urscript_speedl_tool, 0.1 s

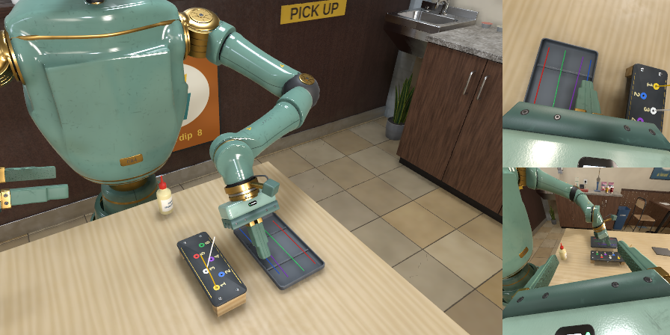R -316 365 480, 82 26 51, 57 -27 -77, 110. L 33 576 527, 32 83 -46, -84 2 -54, 0. Camera 607, 1 57 82, 100 -1 0

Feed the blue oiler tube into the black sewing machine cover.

speedl(in_tool([0.000, 0.000, 0.000, 0.00, 0.00, 0.00]), a=5) # right
rq_move(0) # right
speedl(in_tool([0.014, 0.000, -0.019, 0.00, 0.00, 0.00]), a=5) # left
rq_move(255) # left
